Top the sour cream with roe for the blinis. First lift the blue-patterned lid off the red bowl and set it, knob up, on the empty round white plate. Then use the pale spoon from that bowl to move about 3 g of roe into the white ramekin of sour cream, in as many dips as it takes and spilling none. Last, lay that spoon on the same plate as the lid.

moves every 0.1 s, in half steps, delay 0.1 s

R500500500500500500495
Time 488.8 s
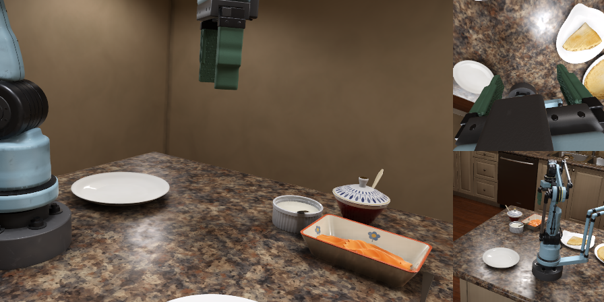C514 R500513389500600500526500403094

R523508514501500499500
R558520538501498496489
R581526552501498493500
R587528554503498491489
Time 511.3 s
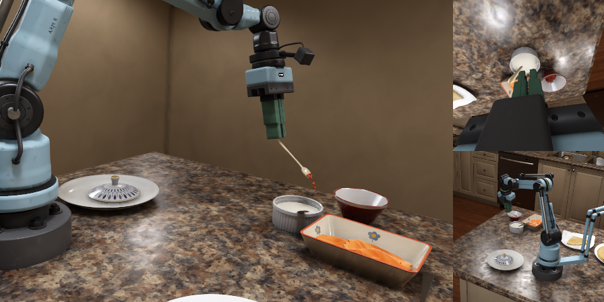C514 R530539443516598489559499580006

R558494478513468521500
R575506475506450508500
R579516474501444504500
R573526474501448504500
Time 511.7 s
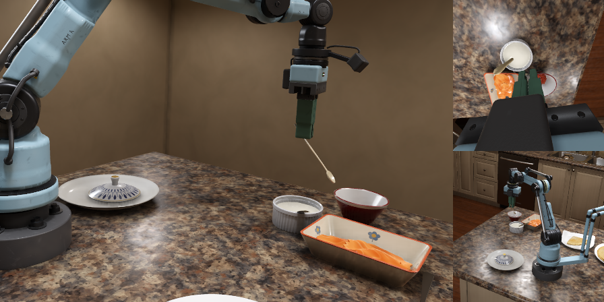C514 R543538438503600500535499594006

R555538484503468508500
R531546494504490513500
R516550498502498513500
R510548498500500508500
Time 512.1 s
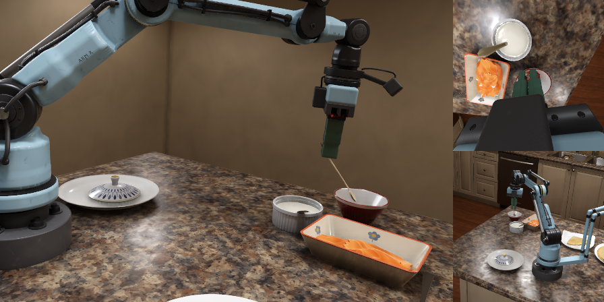C514 R554547435495600502516499599006

R506538500
R503530500500500494500
R503524500497500483500
R503520500496500473500
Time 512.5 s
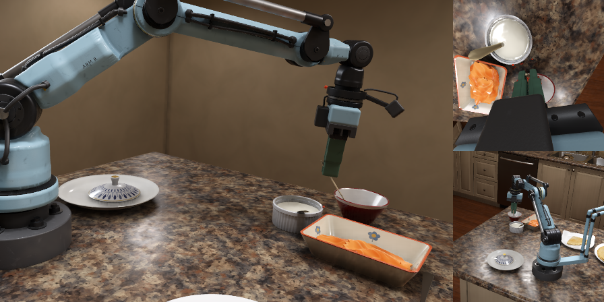C514 R555555435496600502516499599006

R503518500495500470500
R503518500495500470500
R500514500495500468500
R497508500493500465500
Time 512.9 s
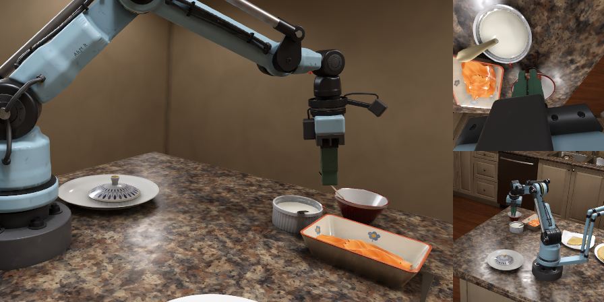C514 R555559435518598498516499599006

R497506500494500463500
R496506501494500463500
R497506500494500463500
R499506501493500462500
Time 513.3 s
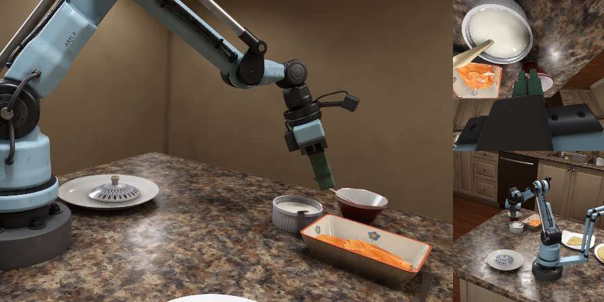C514 R555560435545589494516499599006

R496504501494500463500
R490502502494500463500
R487502502494500463500
R486500503495500465500
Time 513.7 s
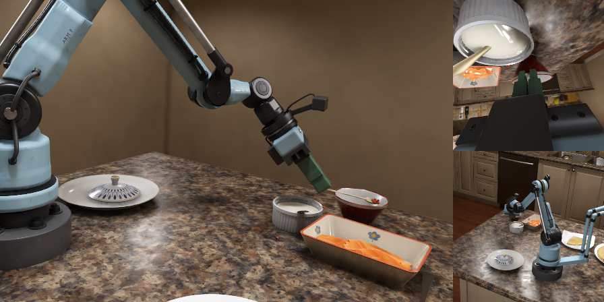C514 R553561435568573490515500599006

R490500502497500477500
hold
hold
hold
